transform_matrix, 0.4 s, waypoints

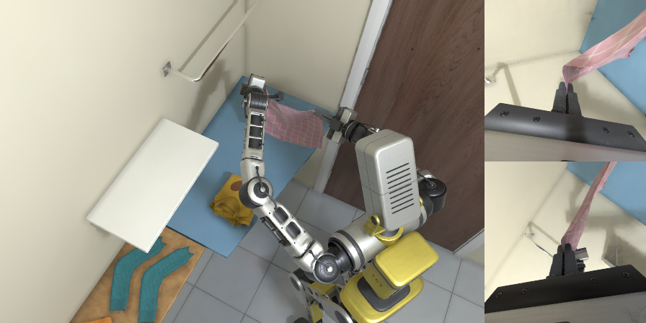R 462 -63 377, 95 21 -23, -31 58 -76, 2. L 700 57 361, 75 -37 -55, -30 55 -78, 2. Base. Camera -145 624 1554, 43 -27 -86, -53 -85 0
right matrix: 0.027 -0.305 0.952 0.462 -0.790 0.577 0.208 -0.063 -0.613 -0.757 -0.225 0.377; gripper: 0.002
left matrix: -0.594 -0.301 0.746 0.700 -0.747 0.549 -0.374 0.057 -0.297 -0.779 -0.552 0.361; gripper: 0.002
base: 0.000 0.000 0.000

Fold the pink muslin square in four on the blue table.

right matrix: 0.000 -0.298 0.955 0.461 -0.775 0.603 0.188 -0.063 -0.632 -0.740 -0.231 0.370; gripper: 0.000
left matrix: -0.585 -0.282 0.761 0.707 -0.736 0.579 -0.351 0.056 -0.342 -0.765 -0.546 0.368; gripper: 0.000
